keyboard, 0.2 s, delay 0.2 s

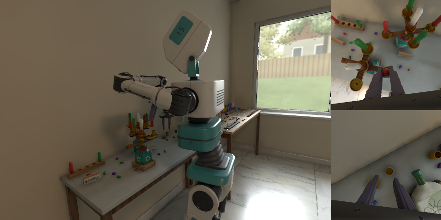R -8 444 1611, -3 99 13, 97 0 24, 44. L -103 239 1113, -29 95 10, 32 -1 95, 19. Base. Camera 528, -1 16 99, 100 4 0

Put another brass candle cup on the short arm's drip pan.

R> f3 w5 L> x5
